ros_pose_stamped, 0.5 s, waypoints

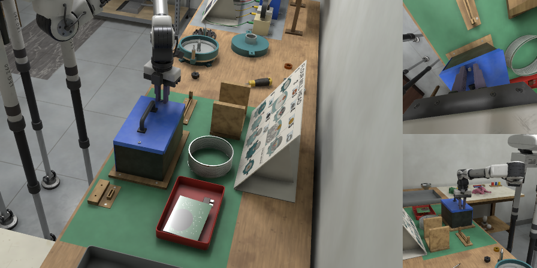R 615 32 155, 0 0 -100, 100 5 0, 17. Base. Camera 1191 -964 967, -30 71 -64, 90 44 7
pose: {position: {x: 0.6151, y: 0.0319, z: 0.1555}, orientation: {x: 0.691, y: 0.723, z: 0.000, w: 0.000}}
gripper: {position: 0.0170}
base: {forward: 0.0000, left: 0.0000, turn_left: 0.000}

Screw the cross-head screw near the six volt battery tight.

pose: {position: {x: 0.6147, y: 0.0322, z: 0.1550}, orientation: {x: 0.691, y: 0.723, z: 0.000, w: 0.000}}
gripper: {position: 0.0000}
base: {forward: -0.0008, left: 0.0001, turn_left: -0.001}
